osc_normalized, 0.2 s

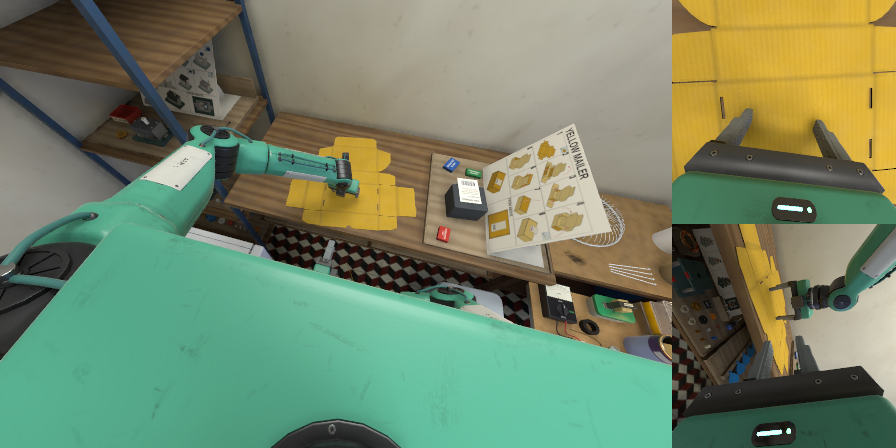R 400 110 69, 99 -1 -10, 10 -2 99, 34. L 675 125 18, 35 -2 -94, -7 -100 0, 90. Base. Head 15 61. Camera 118 18 777, 46 12 -88, 26 -97 0

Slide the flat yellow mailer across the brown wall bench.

[0.000, 0.000, 0.000, 0.000, 0.000, 0.000, 0.38, -0.170, 0.049, 0.001, 0.000, 0.000, -0.140, -0.64, 0.000, 0.000, 0.000, 0.000, 0.000]
